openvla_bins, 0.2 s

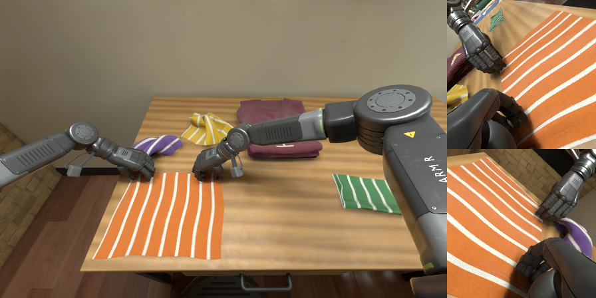R -52 101 648, -1 65 76, -100 -1 0, 43, tips 15 13 124, 21 71 125, 4 71 125, -13 71 121, -27 74 109. L -294 101 648, 0 65 76, -100 0 1, 39, tips 14 -18 125, 21 -72 126, 4 -72 125, -13 -69 122, -28 -74 109. Base. Head 0 46. Camera 1374, 0 -65 -76

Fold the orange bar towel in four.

126 128 128 128 128 128 69 128 127 128 128 126 128 128 126 128 128 126 128 128 126 128 130 128 128 128 128 128 76 128 126 128 128 131 128 128 130 128 128 131 128 128 130 128 128 128 128 128 128
